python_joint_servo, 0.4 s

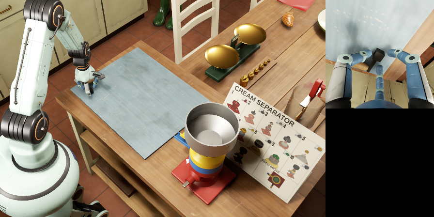R joints -27 35 118 -7 22 -137, 373 198 46, 0 0 -100, -99 16 0, 44, tips 0 -30 147, 26 15 147, -26 15 147. Torso joints 302. Base. Camera -224 -810 1303, 46 41 -78, 66 -75 0
arm.servo_j([-0.468, 0.605, 2.056, -0.126, 0.389, -2.399])
arm.gripper.move(0.044)
arm.move_thumb(0.000, -0.030, 0.147)
arm.move_index(0.026, 0.015, 0.147)
arm.move_middle(-0.026, 0.015, 0.147)
torso.move(0.302)
base.move(0.000, 0.000, 0.000)

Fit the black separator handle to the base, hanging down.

arm.servo_j([-0.464, 0.644, 2.054, -0.135, 0.344, -2.388])
arm.gripper.move(0.010)
arm.move_thumb(0.000, -0.016, 0.144)
arm.move_index(0.011, 0.006, 0.142)
arm.move_middle(-0.011, 0.007, 0.142)
